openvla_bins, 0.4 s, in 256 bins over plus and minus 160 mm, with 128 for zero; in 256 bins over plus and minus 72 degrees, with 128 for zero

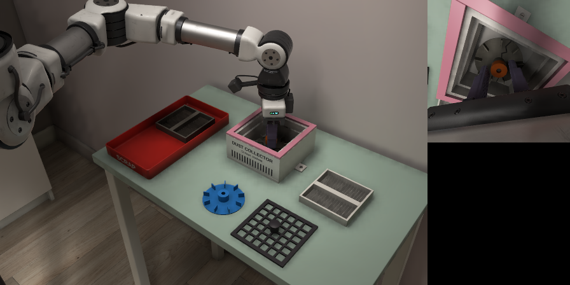R 135 -12 1027, 5 79 61, 4 -61 79, 35. Base. Camera 674, -5 -79 -61

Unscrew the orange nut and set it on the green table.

128 128 128 128 128 128 0 128 128 128
